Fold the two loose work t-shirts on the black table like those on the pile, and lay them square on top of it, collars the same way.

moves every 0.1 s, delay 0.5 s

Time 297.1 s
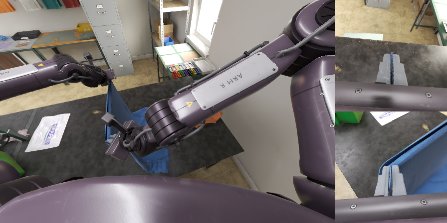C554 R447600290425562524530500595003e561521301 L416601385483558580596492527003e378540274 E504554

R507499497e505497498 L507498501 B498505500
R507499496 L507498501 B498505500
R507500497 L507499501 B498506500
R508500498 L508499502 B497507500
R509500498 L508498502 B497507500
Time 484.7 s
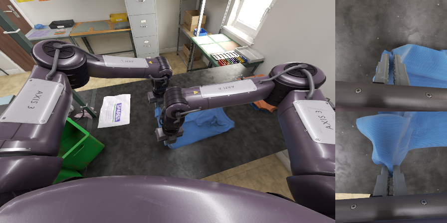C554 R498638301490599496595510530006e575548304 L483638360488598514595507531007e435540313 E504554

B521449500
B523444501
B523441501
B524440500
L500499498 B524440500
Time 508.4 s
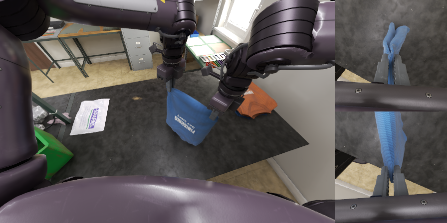C554 R543588308498600498565503576007e605505264 L502588343498600498565502576008e443503297 E504554

R510495494499489500500 L500496476499489501500e496496496
R509496494499489500500 L501496476499490500500e496494493
R509496493499490500500 L502496475499490500500e495496495
R509496492499490500500 L502496473499489500500
R508496491499489500500 L502496472499489500500
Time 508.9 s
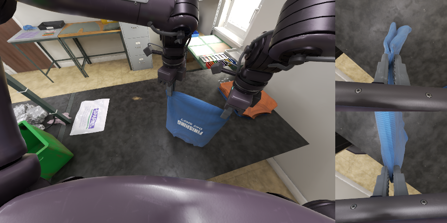C554 R550584305498600497547504588007e609505258 L502583331498600497547504588008e439499294 E504554

R507496490499489500500 L502497472499489500500e497497497
R507497491499490500500 L502497472498490501500e499493493
R507497490499490500500 L503497472498490500500e499496496
R506497490499490500500 L503498473499491500500
R504498491499491500500e500498494 L503498474499491500500
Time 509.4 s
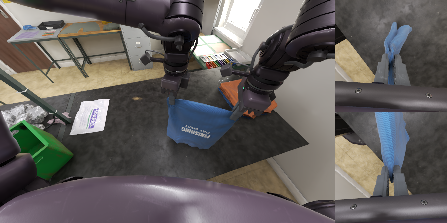C554 R556582302498600494528506596007e611506254 L504581317498600495528505596008e435497292 E504554

R504499491499492499500e499497493 L503498476499492500500
R503498491499493499500e499496493 L502498478499493500500
R503498491499493500500e500497494 L502498479499493500500
R503499491499494500500e500498495 L503499480499493500500
R502499492499495500500e499498495 L502500482499494500500
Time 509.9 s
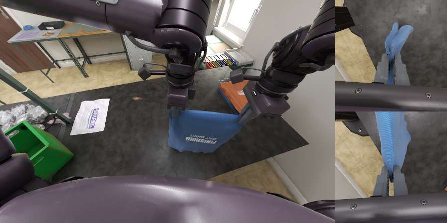C554 R560581298498600493511508599007e613507250 L506581304498600493512507599008e434496290 E504554

R501499494499495500500e499498496 L502499485499496499500
R501498495500496500500e499498497 L501499487499496499500
R500499495500497499500 L500499489499496500500
R499499496 L499499493
R499499498500499500500
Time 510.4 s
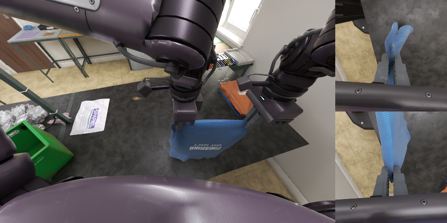C554 R563580294500600491498509600007e614506246 L508580293499600491497509600008e433497291 E504554

hold
L499500499
hold
hold
R498499498
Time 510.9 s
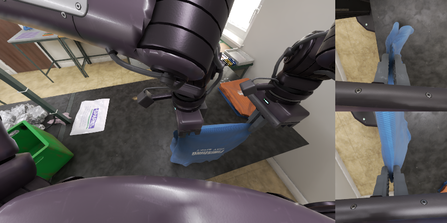C554 R564580292501599490492510599007e614505244 L509580287500599490491510599008e433498292 E504554

R497499498 L497499498
hold
R498499499 L497500499
hold
hold
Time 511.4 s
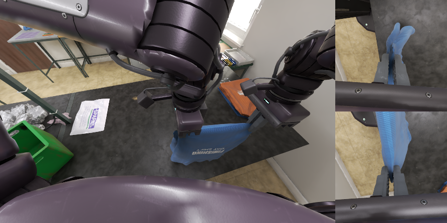C554 R564580292501599490491510599007e614505244 L510580287500599489491511599008e433498292 E504554

hold
hold
hold
hold
hold
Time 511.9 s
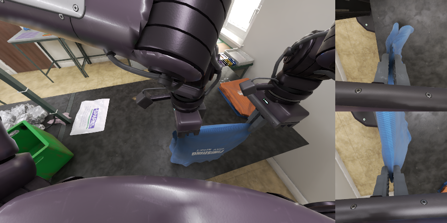C554 R563580292501599490491510599007e614505244 L509580287500599490491510599008e433498292 E504554

hold
L499499499
hold
hold
hold
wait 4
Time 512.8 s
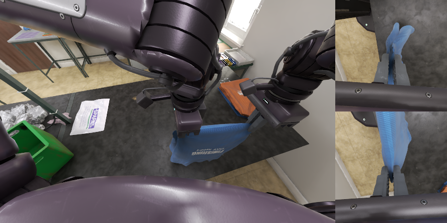C554 R563580292501599490491510599007e614505244 L509580287500599489491511599008e433498292 E504554

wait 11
B500499500
B502496501
B504490502
B506484503
B508479504
B510474504
B511469505
B513465506
B515461507
B517457508
